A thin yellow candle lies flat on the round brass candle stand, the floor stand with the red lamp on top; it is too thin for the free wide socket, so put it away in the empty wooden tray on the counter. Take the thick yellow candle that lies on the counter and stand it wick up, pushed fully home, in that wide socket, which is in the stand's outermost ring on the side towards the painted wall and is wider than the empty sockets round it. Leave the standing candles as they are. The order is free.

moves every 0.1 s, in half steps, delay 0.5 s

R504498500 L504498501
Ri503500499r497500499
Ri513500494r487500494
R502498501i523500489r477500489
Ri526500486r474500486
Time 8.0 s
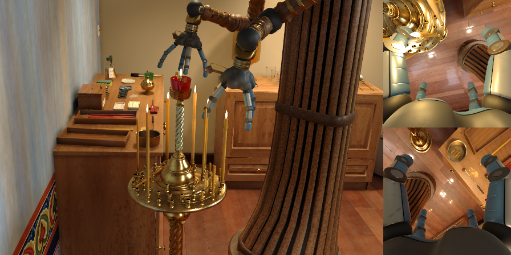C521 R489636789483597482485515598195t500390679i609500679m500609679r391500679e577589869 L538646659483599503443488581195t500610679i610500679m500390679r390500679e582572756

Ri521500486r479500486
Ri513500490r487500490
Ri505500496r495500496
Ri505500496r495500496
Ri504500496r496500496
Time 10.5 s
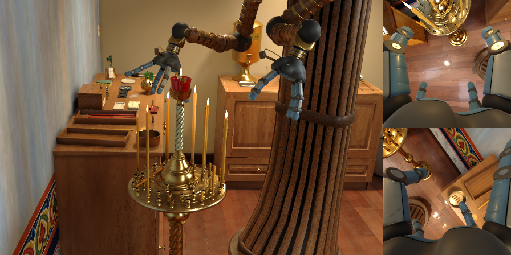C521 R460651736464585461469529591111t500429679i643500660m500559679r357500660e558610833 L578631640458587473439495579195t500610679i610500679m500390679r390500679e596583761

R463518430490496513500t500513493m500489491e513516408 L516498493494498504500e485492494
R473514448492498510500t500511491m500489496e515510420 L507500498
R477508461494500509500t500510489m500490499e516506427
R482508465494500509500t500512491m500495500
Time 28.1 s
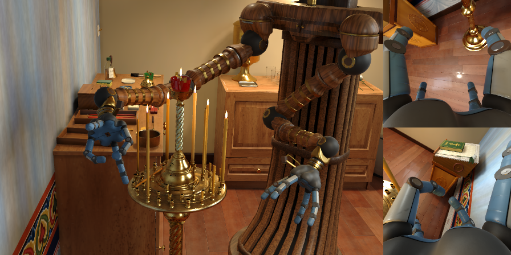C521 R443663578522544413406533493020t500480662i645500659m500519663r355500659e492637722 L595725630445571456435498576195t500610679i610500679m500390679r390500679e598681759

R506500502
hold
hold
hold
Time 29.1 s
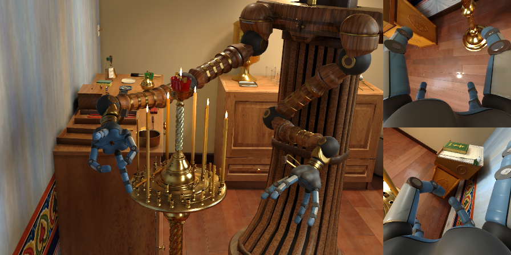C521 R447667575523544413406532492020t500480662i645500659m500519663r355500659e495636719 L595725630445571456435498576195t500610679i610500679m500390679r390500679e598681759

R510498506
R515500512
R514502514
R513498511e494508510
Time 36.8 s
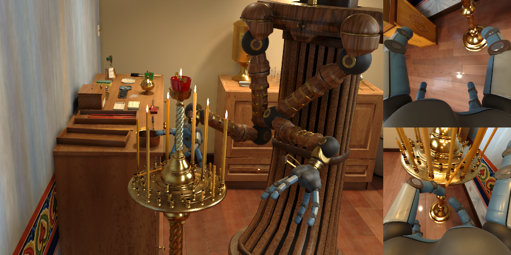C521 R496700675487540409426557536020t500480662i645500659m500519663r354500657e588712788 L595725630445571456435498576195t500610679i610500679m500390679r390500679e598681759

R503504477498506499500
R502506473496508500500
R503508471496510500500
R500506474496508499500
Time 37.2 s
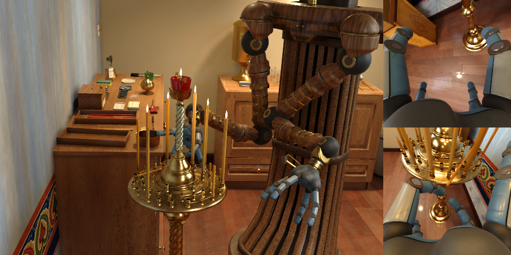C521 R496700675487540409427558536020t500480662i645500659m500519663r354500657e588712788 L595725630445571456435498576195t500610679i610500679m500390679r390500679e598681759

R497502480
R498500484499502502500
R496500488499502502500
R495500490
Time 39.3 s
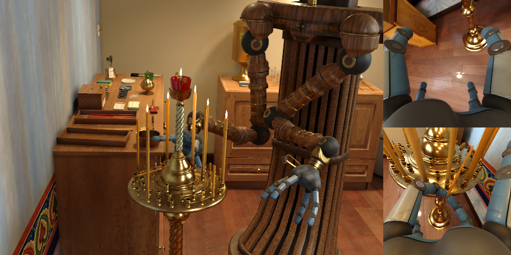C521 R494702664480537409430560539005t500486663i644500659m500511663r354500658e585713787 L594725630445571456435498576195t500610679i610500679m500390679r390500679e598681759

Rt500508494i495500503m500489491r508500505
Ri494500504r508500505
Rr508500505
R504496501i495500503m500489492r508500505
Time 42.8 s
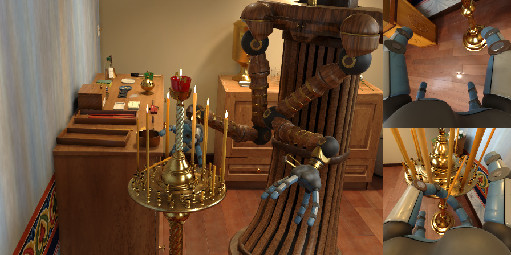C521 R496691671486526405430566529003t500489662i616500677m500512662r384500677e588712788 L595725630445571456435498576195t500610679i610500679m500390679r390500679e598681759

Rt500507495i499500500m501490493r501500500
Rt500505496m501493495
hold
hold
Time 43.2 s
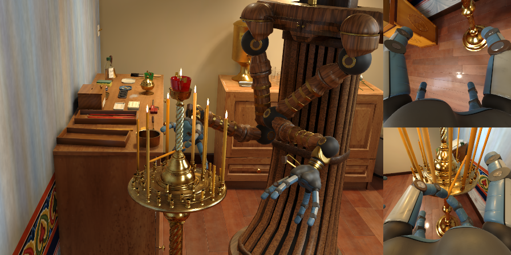C521 R498688676490518402433572520003t500489662i616500677m500512662r384500677e593711788 L595725630445571456435498576195t500610679i610500679m500390679r390500679e598681759

R503498508497498501500i501500500
R503496519496494500500
R503492531492490499500
R502490544489486500500m500491494r499500500
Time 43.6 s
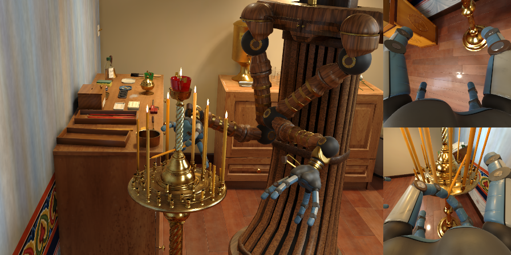C521 R498688676491517402434572518003t500489662i615500677m500512662r385500677e593711788 L595725630445571456435498576195t500610679i610500679m500390679r390500679e598681759

R501490556485482500500
R501486567483478500500t500507495m500490493
R497486572483476500500t500508493m500488491
R493486572481474499500t500509493m500486490
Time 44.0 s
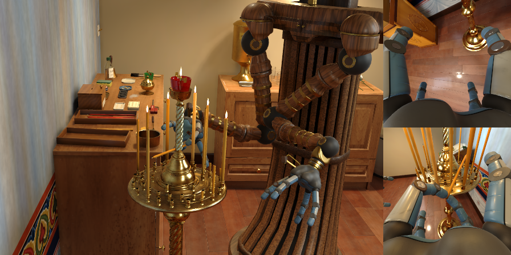C521 R498687680495513401433573513003t500489662i616500677m500512662r385500677e593711788 L595725630445571456435498576195t500610679i610500679m500390679r390500679e598681759

R487484577481474499500t500510491m500484488
R480484578482474497500t500511491m500483487
R474484578482474497500
R472484577486478499500
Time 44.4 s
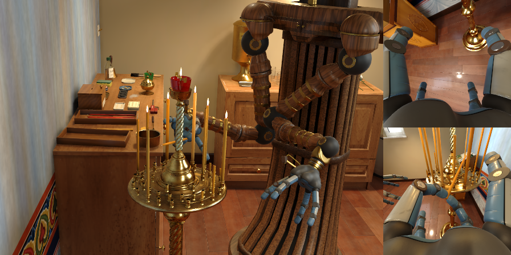C521 R499685694509502400432573495003t500489662i616500677m500511662r384500677e589712789 L595725630445571456435498576195t500610679i610500679m500390679r390500679e598681759

R470484570494488498500
R469484561503498497500
R469486552513510499500
R469486546521518502500
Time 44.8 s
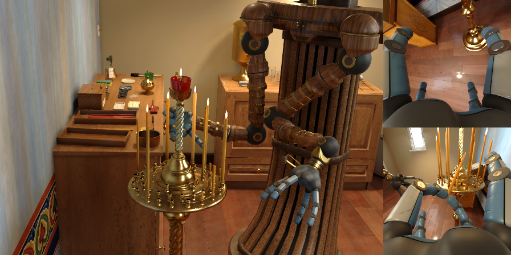C521 R495681711527488404437572473002t500489662i616500677m500511662r384500677e577713790 L594725630445571456436498576195t500610679i610500679m500390679r390500679e598681759

R468486543525524501500t500510492m501485488r501500500
R467486541525526501500t500508494i499500500m501487491
R466488536525524501500t500507495m501489492
R464490535525524501500t500506495m500490493
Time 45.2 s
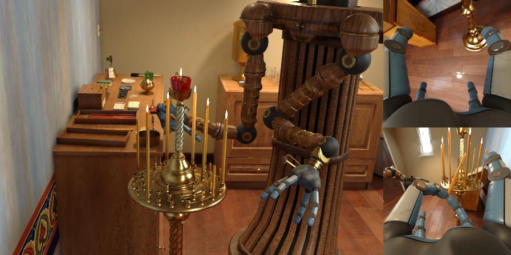C521 R488678724528489405438574473002t500489662i616500677m500511662r384500677e569714792 L594725630445571456435498576195t500610679i610500679m500390679r390500679e598681759

R463494533525526501500t500505496m500492495r501500500
R462496532525526501500m500493495r500499500
R460496530527526502500r499500500
R459498529527526502500t500506495i501500500m501491493
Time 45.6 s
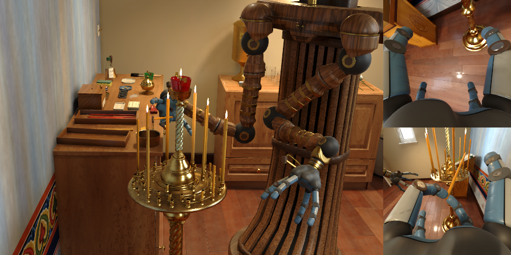C521 R479677733510508401435576500003t500489662i615500677m500511662r385500677e567713793 L595725630445571456435498576195t500610679i610500679m500390679r390500679e598681758

R457500528525526501500t500507495m501489492
R457500526525528501500t500509493m501487490
R457498526527528502500t500510493m500485489
R457498526527526502500t500511491m500483487
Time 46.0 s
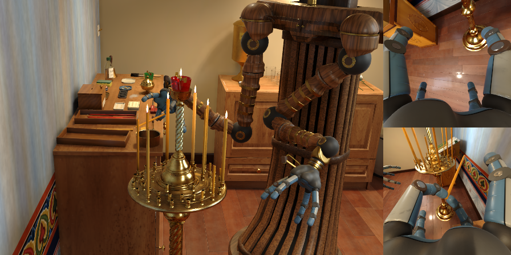C521 R470677740491528404437573527003t500489662i614500677m500511662r385500677e563713795 L594725630445571456435498576195t500610679i610500679m500390679r390500679e598681758

R456500525527526502500m500483486
R456500524527526502500
R458500524527526502500e467494508
R458500524527526502500
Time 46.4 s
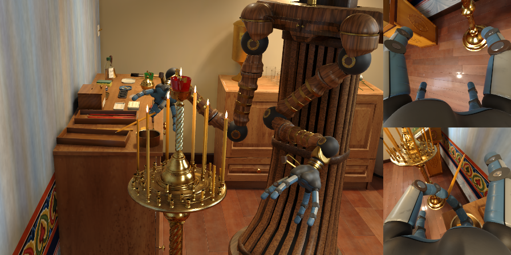C521 R459678747473545415445565552002t500489662i616500677m500511662r385500677e557713796 L594725630445571456435498576195t500610679i610500679m500390679r390500679e598681758

R457500526525528501500
R456500524525526501500
R454500523527526502500
R452502524527526502500
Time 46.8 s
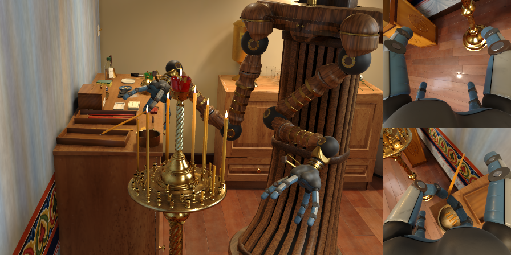C521 R448679753458560432456552574002t500489662i616500677m500511662r385500677e549711797 L594725630445571456435498576195t500610679i610500679m500390679r390500679e598681758

R446506522527526502500
R438508521527526502500
R430512520527526502500
R426514518527526502500
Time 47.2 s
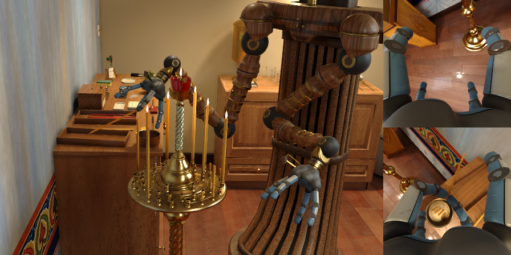C521 R437680760446571455472536589002t500489662i616500677m500511662r385500677e541709797 L595725630445571456435498576195t500610679i610500679m500390679r390500679e598681758

R432514514525524501500
R444510512521520502500
R462508509514512503500e474488500
R478504506509508504500
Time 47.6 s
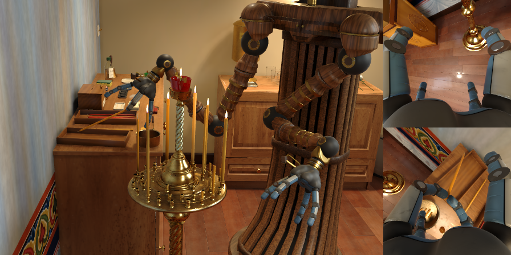C521 R422682766439577481491517598002t500489662i616500677m500511662r385500677e531706796 L594725630445571456435498576195t500610679i610500679m500390679r390500679e598681758

R490500503t500509493m500485488
Rt500506496i499500500m500490493r501500500
Rt500504497m500492495
R504500500
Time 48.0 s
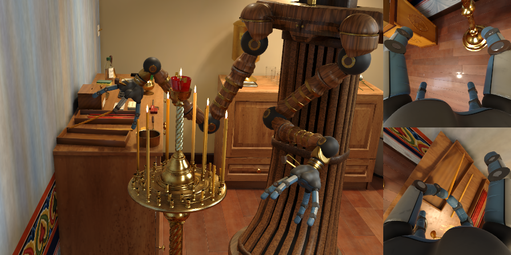C521 R409685769438578501505502600002t500489662i616500677m500511662r385500677e523702795 L594725630445571456435498576195t500610679i610500679m500390679r390500679e598681758

Rm501493495r499500500
R502500501501500498500t500504497i501500500
R502502501500500496500
R503506499498498493500m500494495
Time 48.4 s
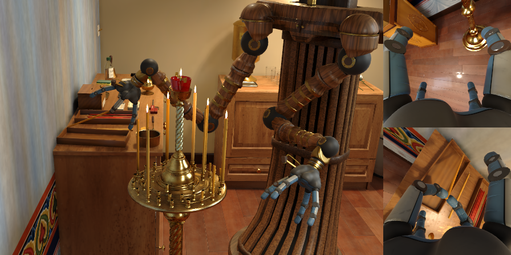C521 R408685770437578504507500600003t500489662i614500678m500511662r386500678e522702795 L595725630445571456435498576195t500610679i610500679m500390679r390500679e598682758

R502508501499498491500m500494496
R500510500500498489500
R500512500499498487500t500503497
R504514501498500482500m500494496
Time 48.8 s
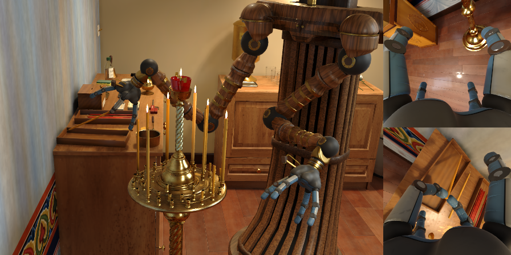C521 R408686770438579504507500600003t500489662i616500677m500511662r385500677e522702795 L595725630445571456435498576195t500610679i610500679m500390679r390500679e598682758

R506514500499500480500
R507512498498500482500
R506508500499500487500
R506504500500500489500t500503498
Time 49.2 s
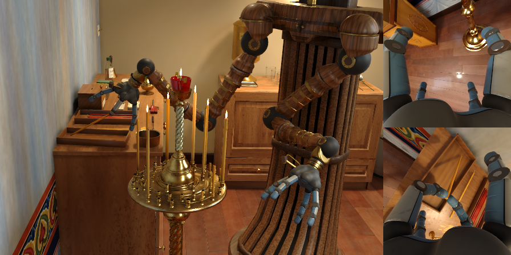C521 R407689770445584503505500600004t500489662i615500677m500512663r385500678e518700795 L594725630445571456435498576195t500610679i610500679m500390679r390500679e598682758

R503496493499498491500e472480532
R502496490497498490500e462470569
R507506505498500488500t500504497m500493495r500500499e465466589
R509514506500500485500t500505497m500492494e460456600
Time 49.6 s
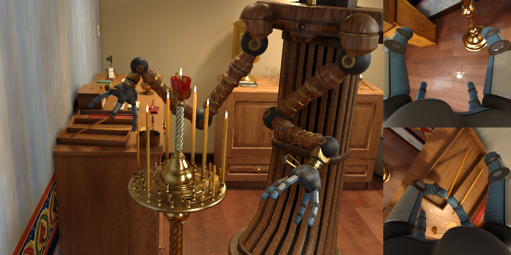C521 R409693770456590502505500600004t500488662i615500677m500512662r385500678e514697795 L594725630445571456435498576195t500610679i610500679m500390679r390500679e598682758

R513518505499500480500t500506496m500491493e454442606
R515520506498500478500t500507495m500490492r499500500e459444583
R514520503497500475500t500507495m500488491e467454551
R513522499495500474500t500508494e470458533
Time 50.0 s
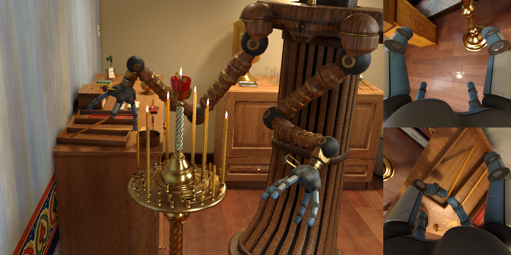C521 R409693769463593502505500600004t500488662i615500677m500511662r385500678e507692807 L595725630445571456435498576195t500610679i610500679m500390679r390500679e598681758

R514528501497500475500m500487491e478468523
R514530501497500480500e487480512
R513532499497500486500t500506496m500490493r501500500e494490509
R513532499497500492500t500507495m500489492e500492517
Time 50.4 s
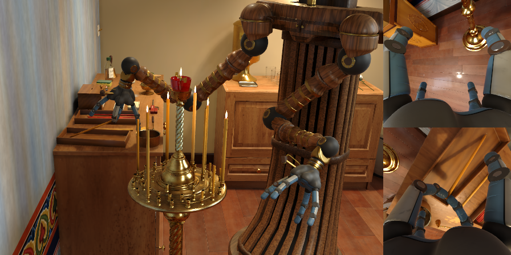C521 R412699769477597502505499600003t500489662i615500677m500511662r384500677e499681824 L594725630445571456435498576195t500610679i610500679m500390679r390500679e598682758

R513534501t500505497i499500500m500493495e504494523
R510532502t500504498m500494496e505492526
R511526500t500503498m500496497e505494521
R508516501t500504497i501500500m500494496
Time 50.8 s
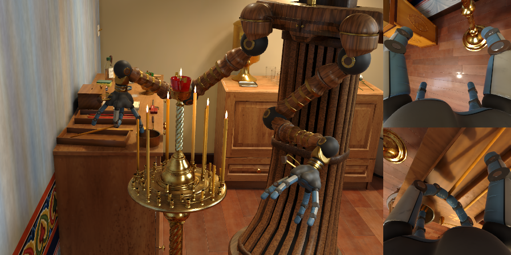C521 R415706769492600501505499600002t500489662i615500677m500510662r385500677e496677828 L594725630445571456435498576195t500610679i610500679m500390679r390500679e598681758

R504508500t500503498m500495497
hold
hold
Rt500505496m500493495
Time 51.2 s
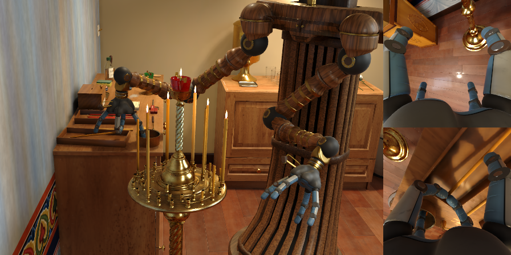C521 R417713769494600500505500600001t500489662i614500678m500510662r385500677e497675833 L595725630445571456435498576195t500610679i610500679m500390679r390500679e598681758

Rt500504497m500495496
Rt500503498i501500499m499496497r498500499
Rt500502499i505500497m499497498r494500498
R504498501t500501499i509500495m500498498r491500496
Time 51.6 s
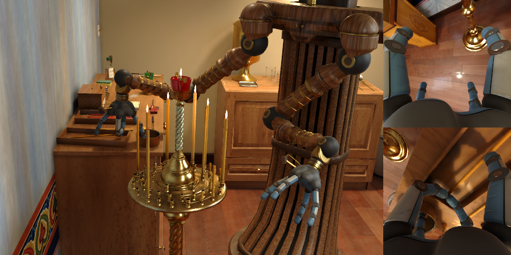C521 R417715769494600500505500600001t500489663i616500677m500510662r385500677e498676833 L595725630445571456435498576195t500610679i610500679m500390679r390500679e598682758

R504502501i510500495r490500495
R504506500501500498500i509500495r492500495
R504506500i506500496m500498499r493500496
R503506499
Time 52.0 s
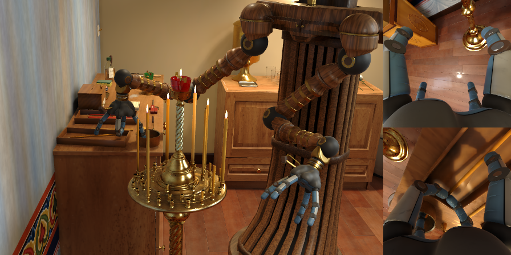C521 R417715769494600500505500600001t500489663i617500676m500511662r383500676e498676833 L594725630445571456435498576195t500610679i610500679m500390679r390500679e598682758

R504506501501500498500i503500498
R504506501
R504504501499500497500
R504506500i501500500r499500499
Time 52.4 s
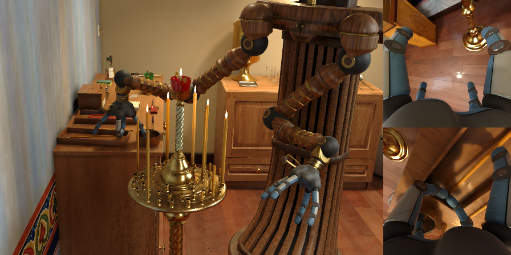C521 R417716769495600500505500600002t500489662i628500670m500511662r372500671e498676833 L594725630445571456435498576195t500610679i610500679m500390679r390500679e598682758

R504506501i501500499
R504504501501500498500m500499499
Rt500500499i499500500m500500499r501500501
R503498499t500499500m500501500r501500501
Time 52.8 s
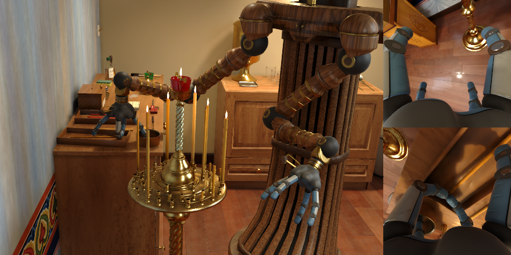C521 R418718769496600500505500600002t500489662i631500669m500511663r369500669e498677832 L594725630445571456435498576195t500610679i610500679m500390679r390500679e598682758

Rt500498500m500502500
Rt500496501i501500500m500504501r498500499
Rt500495500i502500499m500505500r497500498
Ri508500495r492500494
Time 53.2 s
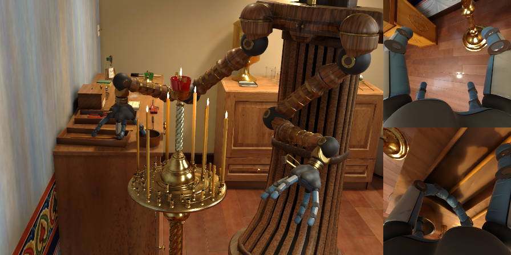C521 R418719770497600500505500600002t500489662i632500667m500511663r369500669e498677832 L595725630445571456435498576195t500610679i610500679m500390679r390500679e598682758

Rt500498500i510500493r490500492
Ri510500493r490500492
Ri506500495r493500494
Ri504500497
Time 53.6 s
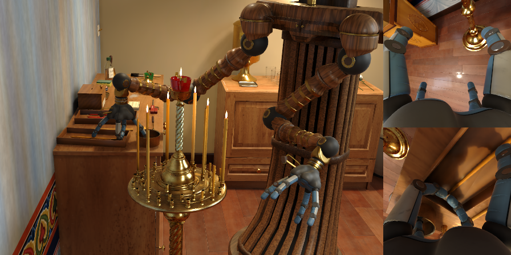C521 R418719769498600500505500600009t500485663i632500668m500514663r368500668e498677832 L594725630445571456435498576195t500610679i610500679m500390679r390500679e598682758

Rr498500498
hold
R502494501t500497500m500503500r499500499
R502488501
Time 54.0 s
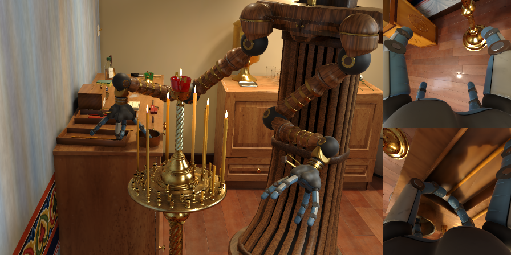C521 R418719769498600500505500600013t500483662i644500660m500516662r357500660e498677832 L594725630445571456435498576195t500610679i610500679m500390679r390500679e598682758

R503474499e487482510
R503460499e479466522
R502450501e471452529
R502444501500498500500e466438536
R501442503500492500500e466432538
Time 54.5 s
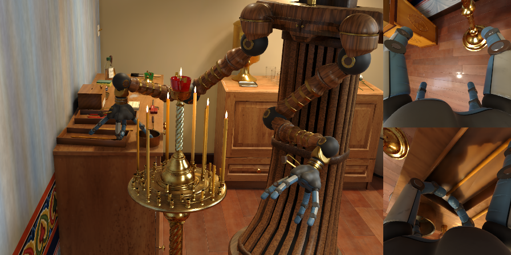C521 R418719769498600500505500600016t500482663i646500658m500518662r355500658e498677832 L594725630445571456435498576195t500610679i610500679m500390679r390500679e598682758

R498448506498484499500e469432535
R492462510498472499500e471424540
R485474516498454499500e472412545
R481484521498442499500e480428535
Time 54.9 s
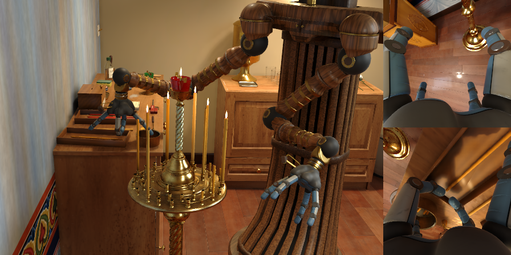C521 R418710769497600501505499600019t500481663i646500658m500519662r354500657e492667838 L594725630445571456435498576195t500610679i610500679m500390679r390500679e598682758

R480490524498436499500e489452522
R480494522498432499500e493468512
R478494523500432500500e494472510
R476494523500432500500e491472507
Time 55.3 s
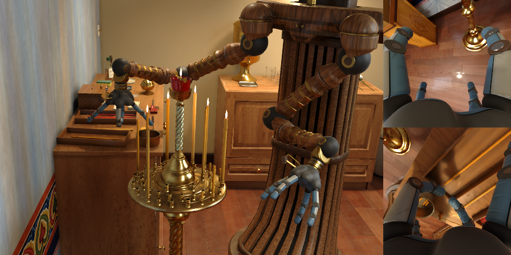C521 R416701771497600500488499599019t500480663i646500658m500519662r354500657e486650847 L594725630445571456435498576195t500610679i610500679m500390679r390500679e598682758

R474494526500432500500e491472505
R474496528500432500500e492474503
R471496529499432502500e492476503
R469496529499432502500e491476501
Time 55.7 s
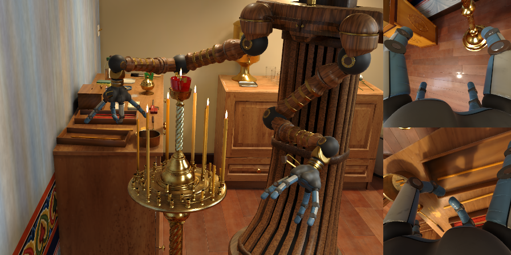C521 R411699775498600499442500581019t500480663i646500658m500519662r354500657e484641851 L594725630445571456435498576195t500610679i610500679m500390679r390500679e598682758

R470496531500432500500e492476499
R470498531500432500500e490478494
R471498529500432500500e488482491
R471498529499430502500e490480494
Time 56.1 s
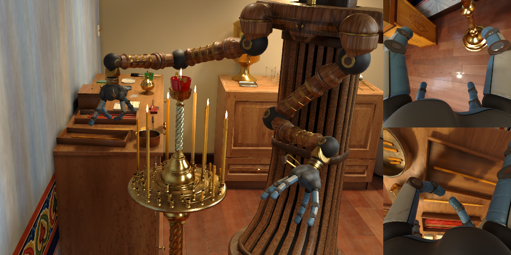C521 R405699781499600498409500541019t500480663i646500658m500519662r354500657e483635853 L594725630445571456435498576195t500610679i610500679m500390679r390500679e598682758

R469498529499430502500e490492487
R472500528501432503500
R475506525502432501500
R475504525501432503500
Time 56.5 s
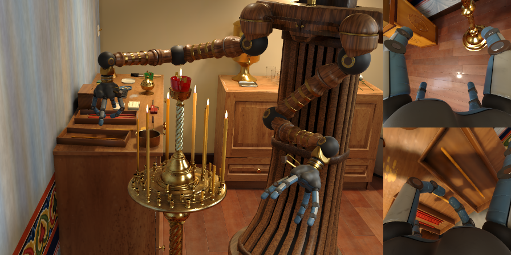C521 R398699788501600497401501490019t500480663i646500658m500519662r354500657e481630852 L594725630445571456435498576195t500610679i610500679m500390679r390500679e598682758

R477506525499432502500
R477508525500434500500e488488482
R477508525501436503500e485484483
R479514522501440503500
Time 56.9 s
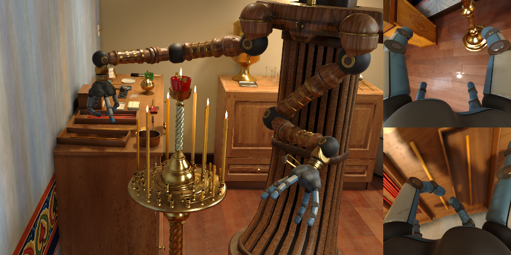C521 R391700794502600498420500440019t500480663i646500658m500519662r354500657e479628850 L594725630445571456435498576195t500610679i610500679m500390679r390500679e598682758

R481524521501448503500
R485534516499460502500
R488538515500472500500
R492532510502482501500
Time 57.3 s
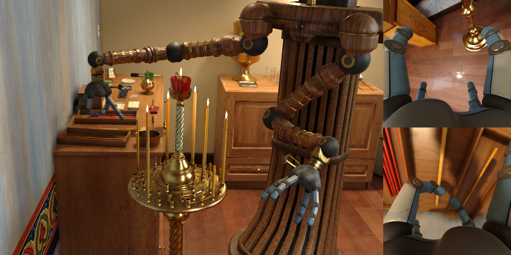C521 R385702800503600498460500408019t500480663i646500658m500519662r354500657e476625847 L595725630445571456435498576195t500610679i610500679m500390679r390500679e598682758

R496522505501490503500
R501510503501494503500
R504502501
hold
